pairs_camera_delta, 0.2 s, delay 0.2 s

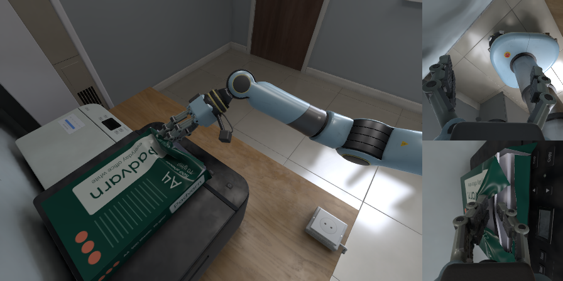R -113 -3 528, -80 57 16, 36 26 89, 13. L 357 775 258, 4 65 76, -6 -76 65, 104. Camera 1471, -4 -65 -76

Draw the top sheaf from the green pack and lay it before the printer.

R: position x=+2 y=+1 z=-1 rotation rx=-0.2 ry=-0.3 rz=-0.3 grip=-13 | L: position x=-1 y=+0 z=+1 rotation rx=+0.0 ry=+0.0 rz=+0.1
